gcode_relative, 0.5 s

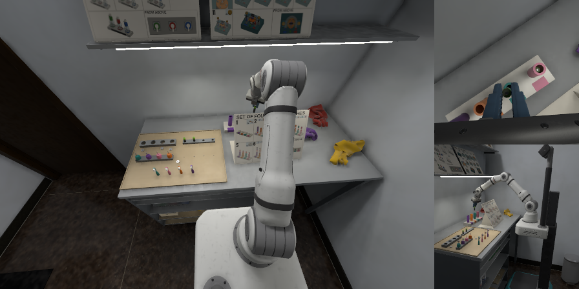R 769 -157 197, 38 -22 -90, -49 -87 0, 13. Base. Camera 0 144 759, 63 -4 -77, -7 -100 0

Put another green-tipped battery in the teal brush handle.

G91 G1 X0.4 Y-4.5 Z-17.7 A0.0 B0.0 C0.0 S0.0
